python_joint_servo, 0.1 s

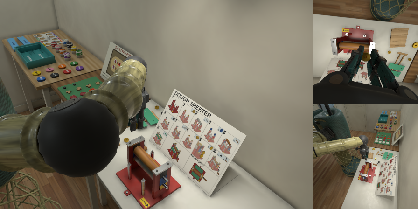R joints 131 47 54 123 -69 -73 -118, 600 -183 298, 0 1 -100, -3 100 1, 21. Torso joints 717. Base. Camera 342 -882 913, 36 73 -58, 91 -42 3
arm.servo_j([2.291, 0.828, 0.938, 2.147, -1.198, -1.274, -2.057])
arm.gripper.move(0.021)
torso.move(0.717)
base.move(0.000, 0.000, 0.000)

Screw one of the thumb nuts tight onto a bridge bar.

arm.servo_j([2.328, 0.900, 0.890, 2.122, -1.204, -1.314, -2.082])
arm.gripper.move(0.010)
